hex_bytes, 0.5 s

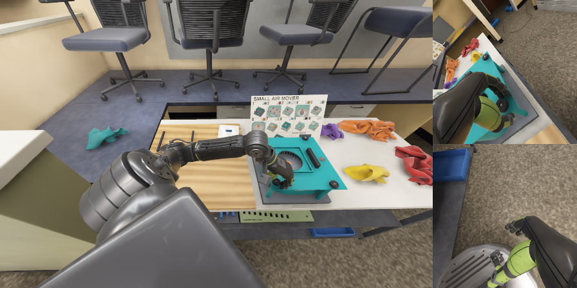R 259 925 -204, -32 69 64, 83 53 -15, 96, tips 15 -12 123, 21 106 124, 4 106 125, -13 107 122, -28 104 102. L 222 509 272, 1 100 0, -99 1 10, 35, tips 14 -23 124, 24 -72 126, 6 -75 126, -10 -40 66, -21 -39 59. Base. Head 50 47. Camera 1425, 0 73 69, 100 0 0

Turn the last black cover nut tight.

7F68017FB8008008000008008008008008008008008008008008008008008008005FF7E68038007FE7CAA988138088028008008007FF800803800800800800800800800800800800800
